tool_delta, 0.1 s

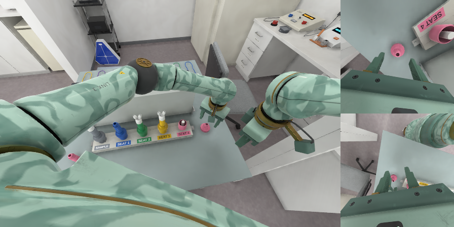R 240 387 171, 0 100 1, -77 0 -64, 40. L 189 533 331, 0 100 0, -78 0 63, 68. Base. Head 20 55. Camera 617, 0 82 57, 100 0 0

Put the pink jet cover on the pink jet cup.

R500500500 L500501519500500500495 B500500500
